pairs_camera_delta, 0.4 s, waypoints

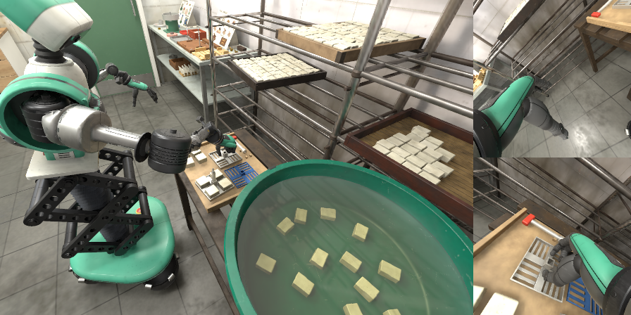R -56 -25 1057, -10 65 76, 84 -35 42, 22, tips 15 21 124, 15 73 125, 6 43 74, -10 40 66, -22 39 60. L -511 -307 1229, 0 75 66, -91 27 -32, 96, tips 15 12 123, 21 -106 124, 4 -106 125, -13 -107 122, -28 -104 102. Base. Camera 1390, 0 -75 -66

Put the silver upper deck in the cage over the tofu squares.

R: position x=+0 y=+0 z=+0 rotation rx=+0.0 ry=+0.1 rz=+0.0 grip=-7 thumb thumb_x=+0 thumb_y=+5 thumb_z=+0 index index_x=+0 index_y=-5 index_z=+0 middle middle_x=+0 middle_y=+0 middle_z=+0 ring ring_x=+0 ring_y=+0 ring_z=+0 little little_x=+0 little_y=+0 little_z=+0 | L: position x=+0 y=+0 z=+0
